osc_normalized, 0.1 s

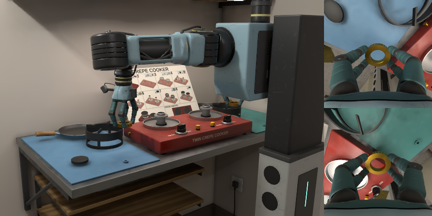R 391 -290 120, 0 0 -100, -81 -58 0, 40, tips 19 -28 130, 19 29 131, -19 29 131, -19 -29 131. L 364 325 131, -1 1 -100, 48 -88 -1, 41, tips 19 28 130, 19 -29 130, -19 -30 131, -19 28 131. Base. Camera -664 938 464, 77 -59 -23, -60 -80 1

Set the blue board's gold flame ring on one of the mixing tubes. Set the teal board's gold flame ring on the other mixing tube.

[0.029, 0.085, 0.036, 0.000, 0.000, 0.000, 0.55, 0.000, 0.000, 0.000, 0.000, 0.000, 0.000, 0.000, 0.000, 0.000, 0.000, 0.000, 0.000, 0.054, -0.138, 0.027, 0.000, 0.000, 0.000, 0.53, 0.000, 0.000, 0.000, 0.000, 0.000, 0.000, 0.000, 0.000, 0.000, 0.000, 0.000, 0.000, 0.000, 0.000, 0.000]
